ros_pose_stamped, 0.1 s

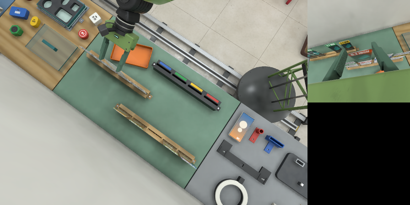R 1127 -36 1099, 49 60 -64, 78 -63 0, 69. Base. Camera 981 205 1722, -1 -13 -99, -100 7 0
pose: {position: {x: 1.1269, y: -0.0360, z: 1.0990}, orientation: {x: -0.818, y: -0.389, z: -0.384, w: 0.181}}
gripper: {position: 0.0689}
base: {forward: 0.0000, left: 0.0000, turn_left: 0.000}

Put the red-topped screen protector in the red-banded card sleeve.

pose: {position: {x: 1.1291, y: -0.0351, z: 1.0841}, orientation: {x: -0.820, y: -0.389, z: -0.379, w: 0.180}}
gripper: {position: 0.0640}
base: {forward: 0.0000, left: 0.0001, turn_left: 0.000}
